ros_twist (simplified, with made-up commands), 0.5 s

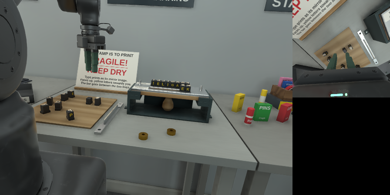R 583 64 132, 0 0 -100, -54 -84 0, 27. Base. Camera -85 -207 251, 95 8 -31, 10 -99 6

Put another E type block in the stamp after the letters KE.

twist: {linear: {x: 0.027, y: 0.180, z: -0.142}, angular: {x: 0.01, y: 0.00, z: 0.55}}
gripper: {position: 0.027}
cmd_vel: {linear: {x: 0.000, y: 0.000}, angular: {z: 0.000}}
